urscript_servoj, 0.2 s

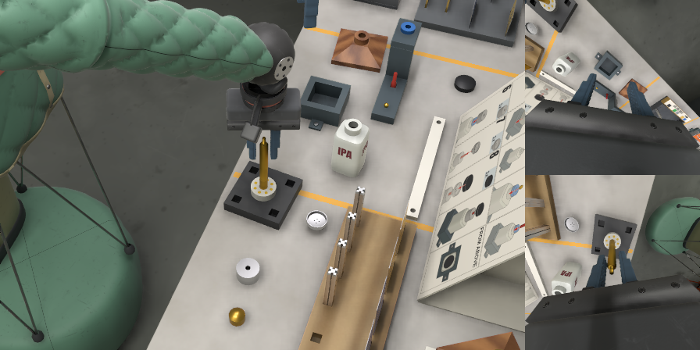R joints 143 19 -139 117 -49 53 133, 642 -47 929, 0 -1 -100, -95 -33 0, 23. L joints 113 49 -92 117 -70 97 -86, 643 185 1041, 0 0 -100, -44 90 0, 56. Torso joints 481. Camera 886 -810 1873, -19 59 -78, 95 31 0
servoj([2.4883, 0.3297, -2.4339, 2.0495, -0.8545, 0.9172, 2.3145]) # right
rq_move(201) # right
servoj([1.9801, 0.8636, -1.6065, 2.0421, -1.2192, 1.6900, -1.4940]) # left
rq_move(124) # left
set_torso([0.481])

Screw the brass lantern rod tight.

servoj([2.4267, 0.3935, -2.3502, 2.0499, -0.9461, 0.9906, 1.9770]) # right
servoj([1.9805, 0.8651, -1.6062, 2.0430, -1.2188, 1.6902, -1.4945]) # left
